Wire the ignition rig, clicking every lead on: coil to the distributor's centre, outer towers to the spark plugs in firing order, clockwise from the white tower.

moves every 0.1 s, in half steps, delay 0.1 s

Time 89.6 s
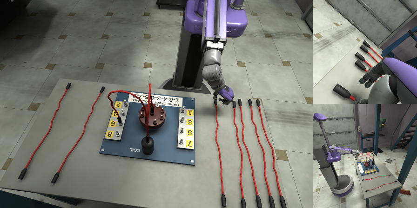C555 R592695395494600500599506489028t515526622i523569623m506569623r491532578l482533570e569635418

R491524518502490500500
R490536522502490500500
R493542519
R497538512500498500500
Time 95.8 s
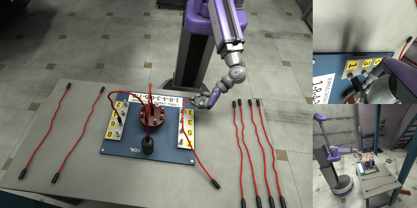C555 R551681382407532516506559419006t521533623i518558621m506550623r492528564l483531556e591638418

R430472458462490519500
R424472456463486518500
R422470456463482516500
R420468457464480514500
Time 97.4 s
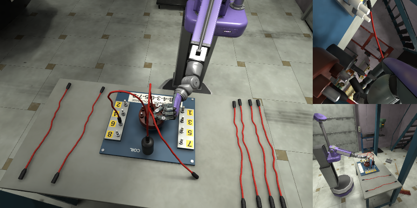C555 R506670354404509472528501404007t520532624i522558622m507551623r492528564l483531556e553651416

R500498502
hold
R500498502
R500496502
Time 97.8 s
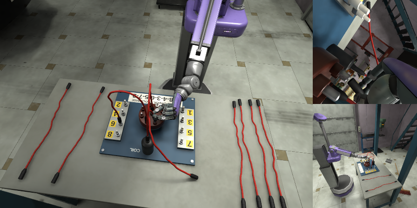C555 R506669354404509473528501404007t519532624i523557622m507551624r492528564l483531556e553650417

hold
hold
hold
R501500502504500509500
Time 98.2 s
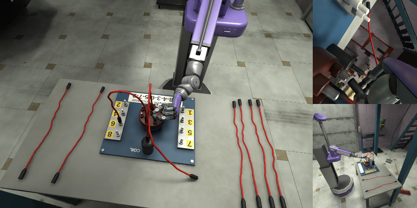C555 R507669354404509473528501404007t519532624i523557622m507551624r492528564l483531556e553650417

R501500502508500516500
R501500502507500514500
hold
hold
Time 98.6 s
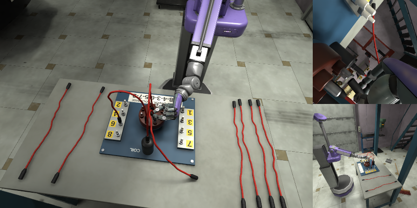C555 R507669355404502473527507404007t519532624i523557622m507551624r492528564l483531556e553652417

hold
hold
hold
hold
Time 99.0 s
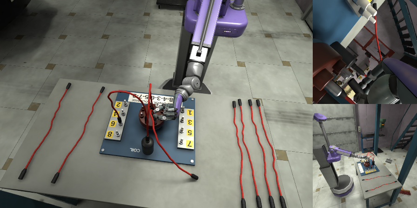C555 R507669355404502473527507404007t519532624i523557622m507551624r492528564l483531556e553652417

hold
hold
hold
R500502502
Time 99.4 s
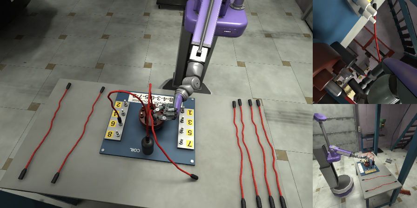C555 R507669355404502473527507404007t519532624i523557622m507551624r492528564l483531556e553652417

R499506504
R499508504
R500508502
R500508500
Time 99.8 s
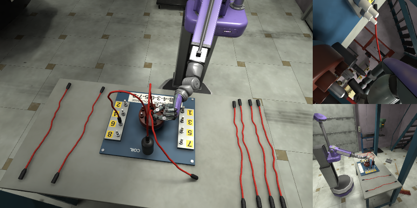C555 R507670355404502473527507404007t519532624i523557622m507551624r492528564l483531556e553653417

R500510500
hold
hold
hold
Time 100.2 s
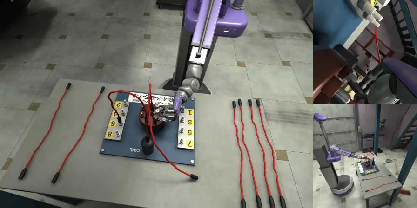C555 R507672355404502473527507404007t519532624i523557622m507551624r492528564l483531556e553654417

hold
R502506500507500506500t501539480i498484494m498483490r500501499l501500501
R506514501512500509500t504548470i496478490m497477485
R508522500509500506500t505552465i495475489m497475483
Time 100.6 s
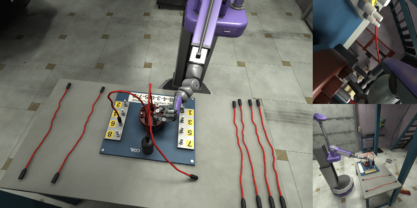C555 R507673355404501473527509404007t518532624i523557622m506551624r492528564l483531556e554655416

R508528500503500503500t507556458i493472486m496472480
R504528499t509558452i492469484m496469477
R502530500500498498500t510561447i493468482m496468475
R501532502501490496500t511561447
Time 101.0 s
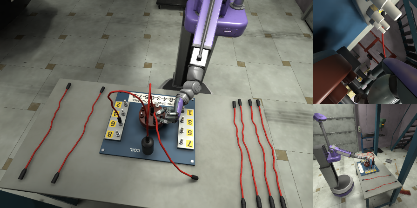C555 R508675355404497473526514405007t517531624i523555621m506550623r492529564l483531556e555658415

R500528506501484496500t511562447i493469482m495469476
R503530503503496497500
R504532499503512495500
R505532495501522494500
